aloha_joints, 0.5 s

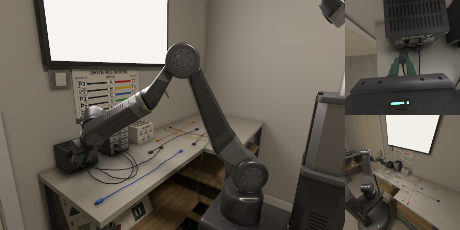R joints -38 40 82 -29 38 58, 629 282 76, 50 0 -87, 0 -100 0, 19. Torso joints 330. Base. Camera -85 652 459, 56 -79 -25, -81 -59 2
[-0.655, 0.692, 1.427, -0.511, 0.661, 1.007, 0.17, 0.330, 0.000, 0.000, 0.000]

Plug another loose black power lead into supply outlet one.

[-0.643, 0.725, 1.380, -0.499, 0.659, 0.976, 0.00, 0.330, 0.000, 0.000, 0.000]
